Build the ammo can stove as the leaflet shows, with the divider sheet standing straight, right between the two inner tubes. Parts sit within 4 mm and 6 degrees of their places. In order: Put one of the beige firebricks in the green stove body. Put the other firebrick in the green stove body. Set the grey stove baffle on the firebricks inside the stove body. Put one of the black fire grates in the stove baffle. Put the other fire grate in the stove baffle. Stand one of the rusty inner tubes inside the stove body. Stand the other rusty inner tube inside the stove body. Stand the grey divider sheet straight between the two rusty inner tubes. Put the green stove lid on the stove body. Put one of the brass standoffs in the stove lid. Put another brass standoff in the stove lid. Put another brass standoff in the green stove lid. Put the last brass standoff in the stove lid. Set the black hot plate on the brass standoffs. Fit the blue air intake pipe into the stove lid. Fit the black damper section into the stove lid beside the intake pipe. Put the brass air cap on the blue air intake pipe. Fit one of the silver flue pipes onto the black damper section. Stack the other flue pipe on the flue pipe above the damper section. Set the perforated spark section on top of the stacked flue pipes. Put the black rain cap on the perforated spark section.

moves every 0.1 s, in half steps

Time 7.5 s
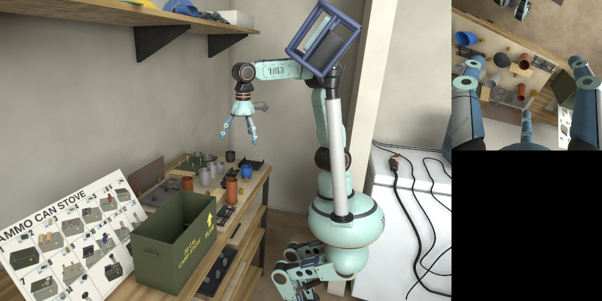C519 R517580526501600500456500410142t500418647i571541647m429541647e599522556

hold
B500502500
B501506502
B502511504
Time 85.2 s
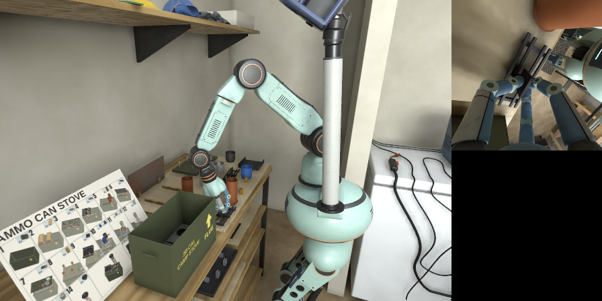C519 R500649500537593505587467462000t500486645i504503646m494502645e521517507

R500496500
R500480500
R500458500
R500432500500502500500
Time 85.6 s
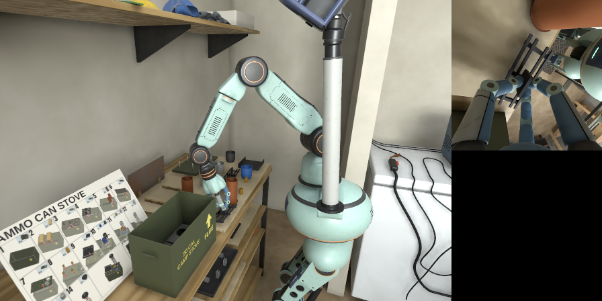C519 R500645500537593505587467462000t500486645i504502645m494502645e524514507

R498410499500506500500
R494400493500510500500
R490396488500516500500t500526483
R485396479499526498500
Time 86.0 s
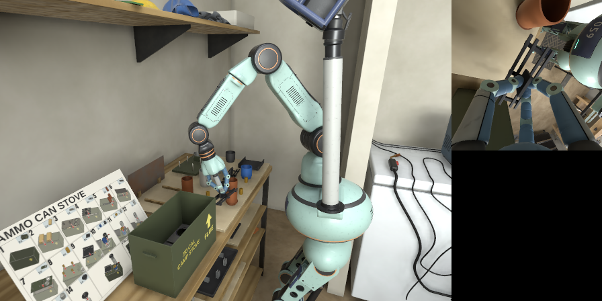C519 R499624499537593502584468456000t500486645i504502645m494502645e536503509

R479400473499536498500
R475416466500546500500m531484471
R470428461500554500500
R469446459500556500500
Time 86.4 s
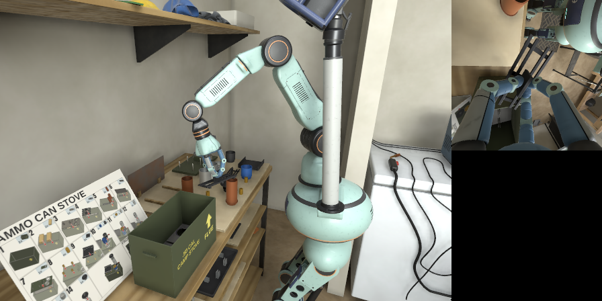C519 R493605491535593491565469431000t500486645i504502645m494502645e543498510

R468460457500558500500
R468474457500556500500
R468482457500556500500
R468488457500558500500
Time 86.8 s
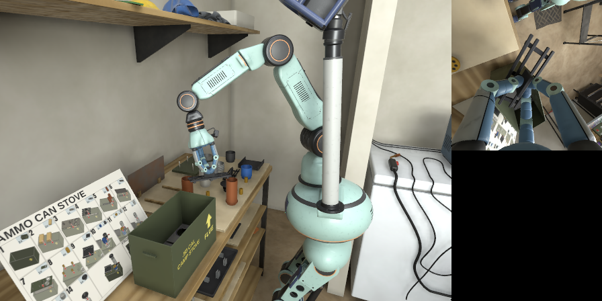C519 R486598481528593478530469410000t500486645i504502645m494502645e543498510

R470492457500558500500
R471498459500558500500
R470502457500558500500
R470504457500556500500
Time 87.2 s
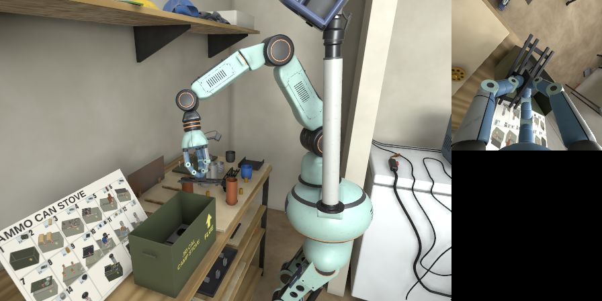C519 R479598471516593469487470405000t500486645i504502645m494502645e543498508

R470504457501556502500
R470506457501558502500
R470506457500556500500
R470506457500556500500
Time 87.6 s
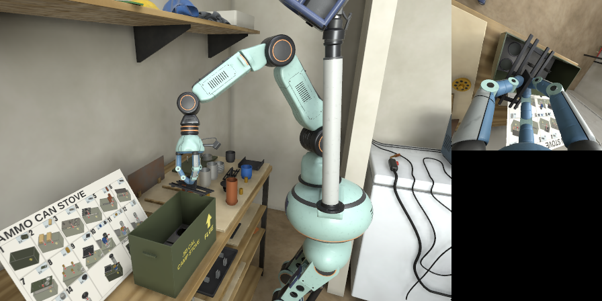C519 R472599462502594466449471419000t500486645i504502645m494502645e543498506

R470504457500558500500
R470504455500558500500
R470504457500558500500
R470504455499558498500
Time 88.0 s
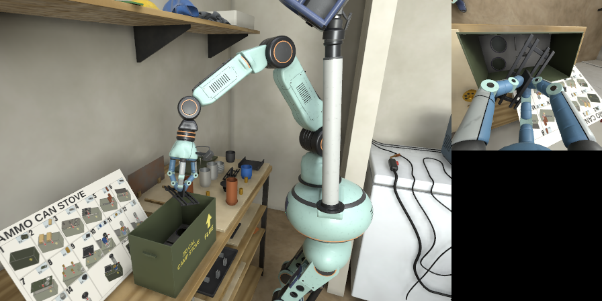C519 R465601452488594469419472448000t500486645i504502645m494502645e543499501

R469504453499558498500
R470506455500558500500
R470506455498558501500
R470504455498556501500
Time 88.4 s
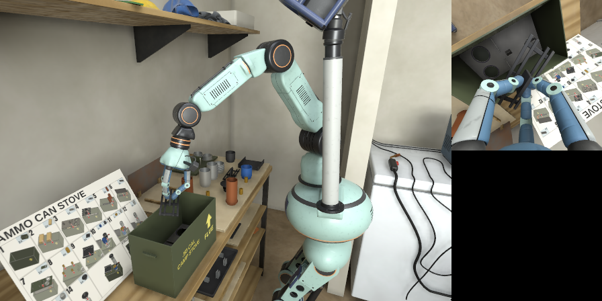C519 R457603442477595477405473486000t500486645i504502645m494502645e540503494

R470504455500558500500
R473504458499554498500
R476504461498548499500
R481502472498536501500
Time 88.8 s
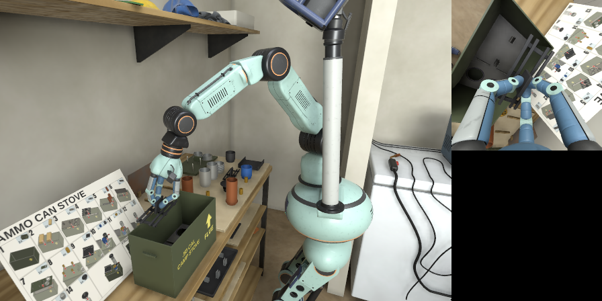C519 R451604433471595488407474525000t500486645i504502645m494502645e535509485

R487502483500524500500
R493500492500514500500
hold
hold
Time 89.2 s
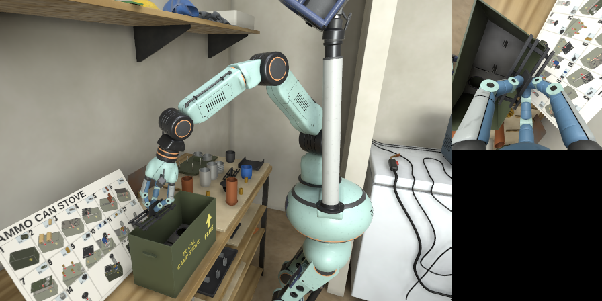C519 R449604431469595492410474536000t500486645i504502645m494502645e534511483

hold
hold
hold
hold
R500502500501496496500
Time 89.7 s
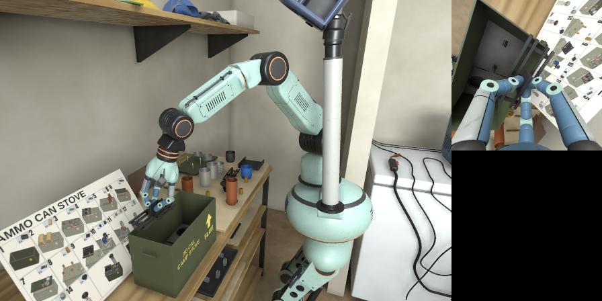C519 R449604431470595491410475535000t500486645i504502645m494502645e534511483

R500506500500492492500
R498514501500494494500
R500520500
R502524499499498498500
